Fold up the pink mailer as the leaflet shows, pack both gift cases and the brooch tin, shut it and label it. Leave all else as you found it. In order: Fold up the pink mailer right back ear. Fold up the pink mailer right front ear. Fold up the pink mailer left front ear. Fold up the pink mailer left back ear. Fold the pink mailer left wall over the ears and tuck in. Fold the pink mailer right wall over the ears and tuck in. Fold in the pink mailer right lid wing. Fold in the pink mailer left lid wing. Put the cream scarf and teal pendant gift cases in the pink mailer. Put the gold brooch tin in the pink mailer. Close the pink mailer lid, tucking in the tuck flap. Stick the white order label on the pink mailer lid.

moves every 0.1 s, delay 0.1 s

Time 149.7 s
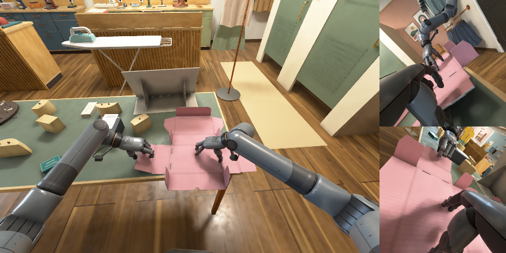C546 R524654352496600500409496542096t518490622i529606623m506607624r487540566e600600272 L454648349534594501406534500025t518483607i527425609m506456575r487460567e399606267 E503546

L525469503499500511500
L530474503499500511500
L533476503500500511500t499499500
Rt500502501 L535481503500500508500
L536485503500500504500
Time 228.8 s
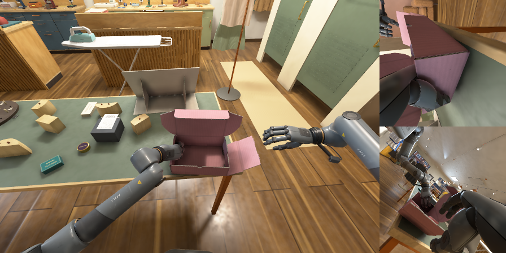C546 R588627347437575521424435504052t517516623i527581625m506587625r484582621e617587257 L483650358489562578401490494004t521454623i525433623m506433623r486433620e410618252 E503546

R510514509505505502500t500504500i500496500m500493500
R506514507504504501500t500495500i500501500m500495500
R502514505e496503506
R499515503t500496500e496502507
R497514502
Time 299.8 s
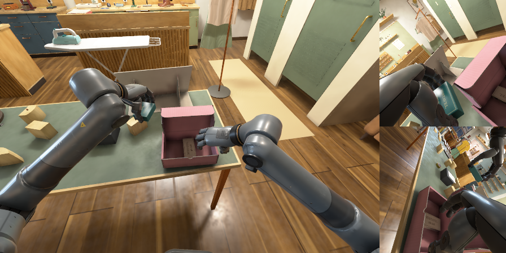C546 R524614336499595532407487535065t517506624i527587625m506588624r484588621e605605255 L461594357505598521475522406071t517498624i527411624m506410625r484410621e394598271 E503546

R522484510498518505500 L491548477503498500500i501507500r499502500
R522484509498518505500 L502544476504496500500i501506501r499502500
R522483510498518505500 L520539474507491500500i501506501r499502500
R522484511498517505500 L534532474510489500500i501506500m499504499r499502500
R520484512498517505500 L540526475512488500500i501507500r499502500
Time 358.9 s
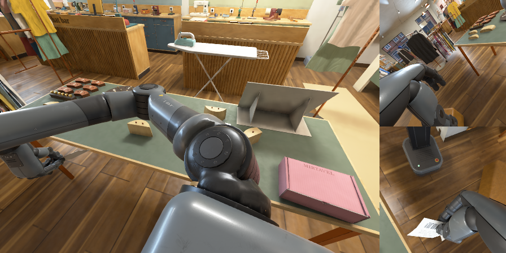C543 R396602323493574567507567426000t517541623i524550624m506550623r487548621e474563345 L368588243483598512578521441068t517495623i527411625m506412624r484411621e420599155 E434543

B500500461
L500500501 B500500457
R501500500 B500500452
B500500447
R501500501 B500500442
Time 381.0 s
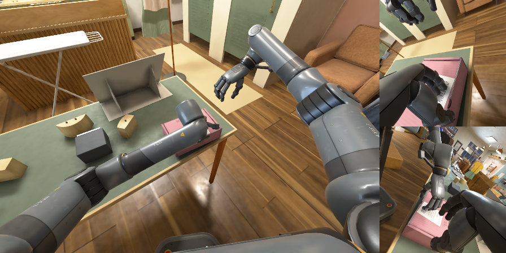C549 R544601385486598489409483463048t517515624i526578625m506579624r485579621e580558317 L514635354501599488470489405044t517485623i526425624m506425623r485422621e432603287 E493549

Li501493501m500490503r500499500
R500503503 L501512499m500489503
R500503503 Li501493501r500501500
Lm500488503
R499502503 L500510499
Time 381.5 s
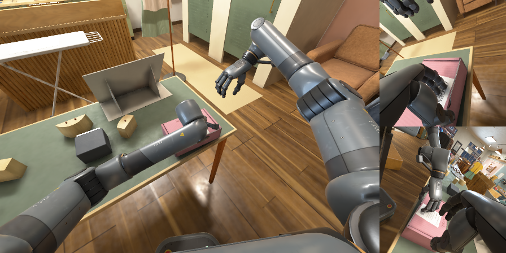C549 R544600385486598489409483463048t517515624i526578625m506579625r485579621e579558317 L514634354501599488470489405046t517485623i526421625m506424624r485421621e432603287 E493549

L500506500m500488503
L500502500
R501502502 L500497501i500497500m500488502
L497488499i500501500m500489502
L491474495i500504500m500494501
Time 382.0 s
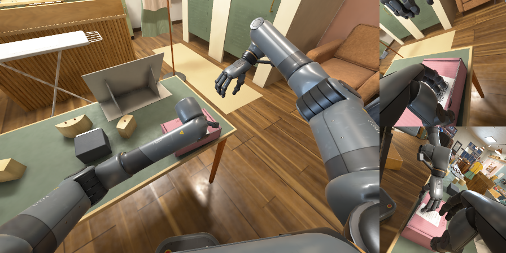C550 R543601385486598488409483463048t517515624i526578625m506579625r485579621e579558316 L513632352500599486470487406054t517485623i527417625m506412627r485421621e432602287 E493549

L483464489i500504500m500506499
L475464485m500509498
L470469484m500508498
L469471484m500504499
L470472483
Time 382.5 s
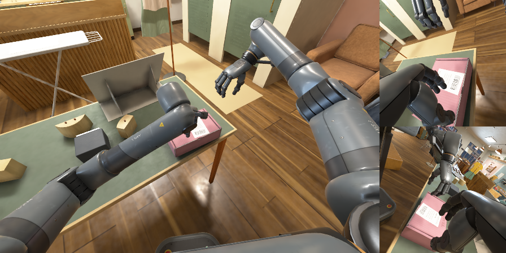C550 R544601385486598488409483463048t517515624i526578625m506579625r485579621e579558316 L500614346501599486470487406048t517485623i526421625m506420625r485421621e422601285 E493549

L469472482m500501500
L469471483
L469471483e476490495
L475477486e474484498
L487488493e484488500
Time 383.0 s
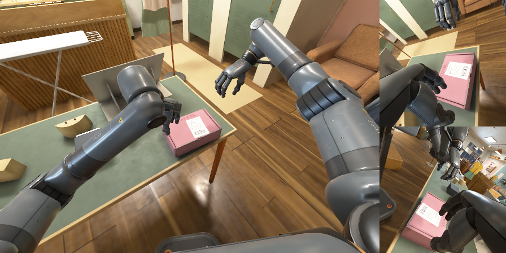C550 R544601385486598488409483463048t517515624i526578625m506579625r485579621e579558316 L484599337501599486470487406048t517485623i526421625m506421625r485421621e410597282 E493549

R501500500 L498497499
hold
L501500500
hold
hold
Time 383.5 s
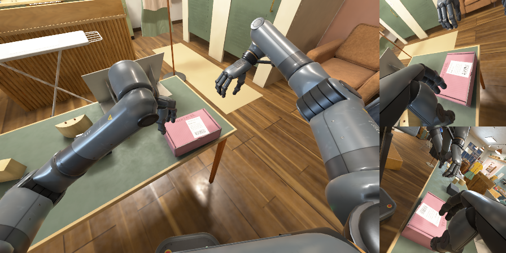C550 R544601385486598488409483463048t517515624i526578625m506579625r485579621e579558316 L483598337500599485470486406048t517485623i526421625m506421625r485421621e409596282 E493549

R499500500
R499500500
hold
hold
hold
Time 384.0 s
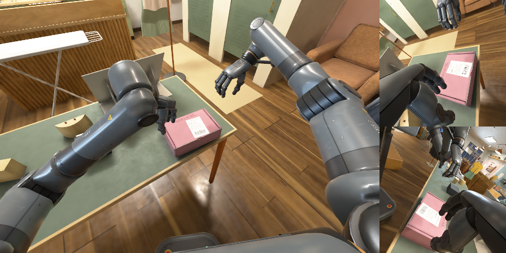C550 R543601385486598488409483463048t517515624i526578625m506579625r485579621e579558316 L483598337500599485470486406048t517485623i526421625m506421625r485421621e409596282 E493549

hold
hold
hold
hold
hold
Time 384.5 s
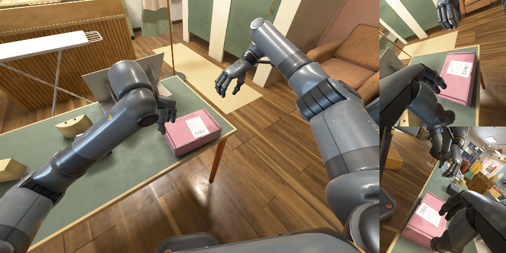C550 R543601385486598488409483463048t517515624i526578625m506579625r485579621e579558316 L483598337500599485470486406048t517485623i526421625m506421625r485421621e409596282 E493549

done
